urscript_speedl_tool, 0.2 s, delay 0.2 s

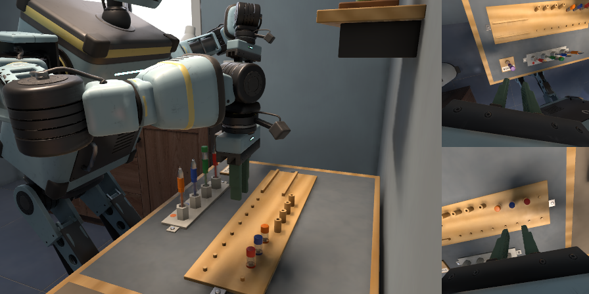R 30 281 623, -1 100 0, -40 0 -92, 26. L 62 131 1097, -10 97 -23, -72 -23 -66, 26. Base. Camera 414, -1 30 96, 100 2 0

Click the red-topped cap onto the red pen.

speedl(in_tool([0.060, 0.067, 0.141, 0.00, 0.00, 0.00]), a=5) # right
rq_move(194) # right
speedl(in_tool([0.000, 0.000, 0.000, 0.00, 0.00, 0.00]), a=5) # left
rq_move(194) # left
set_base([0.000, 0.000, 0.00])
